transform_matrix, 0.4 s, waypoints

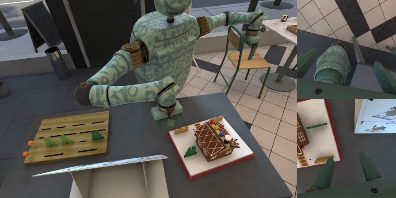R 410 -309 181, 1 1 -100, -31 -95 -1, 49. L 298 433 200, 0 0 -100, 88 -48 0, 110. Base. Camera 736 -600 763, -61 40 -69, 60 80 -7
right matrix: 0.951 -0.310 0.008 0.410 -0.310 -0.951 0.008 -0.309 0.005 -0.010 -1.000 0.181; gripper: 0.049
left matrix: 0.481 0.877 -0.005 0.298 0.877 -0.481 -0.002 0.433 -0.004 -0.003 -1.000 0.200; gripper: 0.110
base: 0.000 0.000 0.000

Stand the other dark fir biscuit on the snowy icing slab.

right matrix: 0.917 -0.397 -0.043 0.296 -0.397 -0.918 0.022 -0.411 -0.048 -0.004 -0.999 0.160; gripper: 0.052
left matrix: 0.481 0.877 -0.004 0.298 0.877 -0.481 -0.001 0.433 -0.003 -0.003 -1.000 0.200
